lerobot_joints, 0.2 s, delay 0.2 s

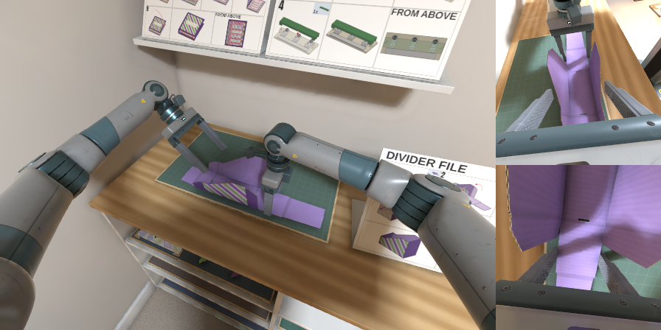R joints 68 10 -80 80 -112 92 -9, 632 21 22, 0 1 -100, 97 -24 0, 87. L joints 63 38 -51 64 -73 93 -82, 685 230 139, -17 -70 -69, -97 23 0, 112. Torso joints 770. Base. Head 10 43. Camera 138 17 650, 71 13 -69, 18 -98 0
{"right_j1.pos": 68.3, "right_j2.pos": 9.9, "right_j3.pos": -79.6, "right_j4.pos": 79.6, "right_j5.pos": -112.2, "right_j6.pos": 91.6, "right_j7.pos": -8.8, "right_grip.pos": 68, "left_j1.pos": 62.5, "left_j2.pos": 37.5, "left_j3.pos": -51.2, "left_j4.pos": 64.1, "left_j5.pos": -72.9, "left_j6.pos": 93.2, "left_j7.pos": -81.7, "left_grip.pos": 88, "t1.pos": 770.0, "forward.pos": 0.0, "left.pos": 0.0, "turn_left.pos": 0.0, "pan.pos": 10.3, "tilt.pos": 43.2}

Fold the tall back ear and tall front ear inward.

{"right_j1.pos": 68.4, "right_j2.pos": 9.8, "right_j3.pos": -79.8, "right_j4.pos": 79.5, "right_j5.pos": -112.3, "right_j6.pos": 91.7, "right_j7.pos": -8.9, "right_grip.pos": 58, "left_j1.pos": 63.0, "left_j2.pos": 34.8, "left_j3.pos": -51.9, "left_j4.pos": 43.0, "left_j5.pos": -73.6, "left_j6.pos": 97.7, "left_j7.pos": -99.9, "left_grip.pos": 100, "t1.pos": 769.9, "forward.pos": 0.0, "left.pos": 0.0, "turn_left.pos": 0.0, "pan.pos": 10.2, "tilt.pos": 43.1}
